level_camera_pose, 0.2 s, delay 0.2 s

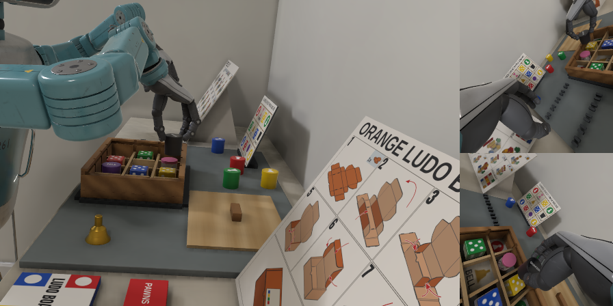R -103 215 899, 1 100 0, 83 -1 55, 33, tips 15 23 124, 21 70 125, 4 72 125. L -196 162 1223, 0 100 -1, -96 0 27, 43, tips 15 -18 124, 21 -76 125, 4 -76 125. Base. Camera 347, 3 26 96, 99 -10 0
R474554475501600500583499555033t500500500i500500500m500500500 L451540556500600499404500527043t500500500i500500500m500500500 B500500500

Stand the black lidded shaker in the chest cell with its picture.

R461557457501600500599499514018t501515497i499490498m500496499 L451541556500600499404500527043
